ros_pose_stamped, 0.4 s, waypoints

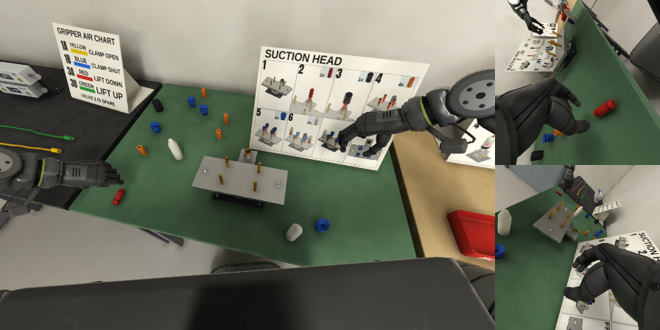R 376 -281 158, 0 0 -100, 46 89 0, 38, tips 13 14 104, 20 64 106, 5 65 105, -8 34 55, -18 33 50. L 382 354 52, 32 -2 -95, -6 100 -4, 18, tips 13 -18 104, 13 -60 105, 5 -37 62, -8 -34 55, -18 -32 50. Base. Camera 122 -4 508, 55 -4 -84, -7 -100 0
right_pose: {position: {x: 0.3765, y: -0.2813, z: 0.1577}, orientation: {x: 0.235, y: 0.972, z: 0.000, w: 0.001}}
right_gripper: {position: 0.0376}
right_thumb: {thumb_x: 0.0128, thumb_y: 0.0142, thumb_z: 0.1044}
right_index: {index_x: 0.0197, index_y: 0.0642, index_z: 0.1056}
right_middle: {middle_x: 0.0052, middle_y: 0.0646, middle_z: 0.1053}
right_ring: {ring_x: -0.0085, ring_y: 0.0337, ring_z: 0.0555}
right_little: {little_x: -0.0183, little_y: 0.0330, little_z: 0.0501}
left_pose: {position: {x: 0.3817, y: 0.3536, z: 0.0515}, orientation: {x: -0.035, y: 0.986, z: -0.014, w: 0.160}}
left_gripper: {position: 0.0176}
left_thumb: {thumb_x: 0.0127, thumb_y: -0.0182, thumb_z: 0.1045}
left_index: {index_x: 0.0130, index_y: -0.0597, index_z: 0.1052}
left_middle: {middle_x: 0.0052, middle_y: -0.0370, middle_z: 0.0624}
left_ring: {ring_x: -0.0084, ring_y: -0.0340, ring_z: 0.0552}
left_little: {little_x: -0.0175, little_y: -0.0325, little_z: 0.0500}
base: {forward: 0.0000, left: 0.0000, turn_left: 0.000}

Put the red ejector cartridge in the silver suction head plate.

right_pose: {position: {x: 0.3766, y: -0.2813, z: 0.1577}, orientation: {x: 0.243, y: 0.970, z: 0.001, w: 0.001}}
right_gripper: {position: 0.0379}
right_thumb: {thumb_x: 0.0129, thumb_y: 0.0136, thumb_z: 0.1045}
right_index: {index_x: 0.0198, index_y: 0.0644, index_z: 0.1056}
right_middle: {middle_x: 0.0052, middle_y: 0.0650, middle_z: 0.1054}
right_ring: {ring_x: -0.0085, ring_y: 0.0334, ring_z: 0.0557}
right_little: {little_x: -0.0178, little_y: 0.0329, little_z: 0.0494}
left_pose: {position: {x: 0.3608, y: 0.3550, z: 0.0398}, orientation: {x: 0.079, y: 0.973, z: -0.021, w: 0.215}}
left_gripper: {position: 0.0168}
left_thumb: {thumb_x: 0.0127, thumb_y: -0.0193, thumb_z: 0.1045}
left_index: {index_x: 0.0129, index_y: -0.0594, index_z: 0.1055}
left_middle: {middle_x: 0.0051, middle_y: -0.0371, middle_z: 0.0625}
left_ring: {ring_x: -0.0085, ring_y: -0.0341, ring_z: 0.0551}
left_little: {little_x: -0.0180, little_y: -0.0324, little_z: 0.0501}
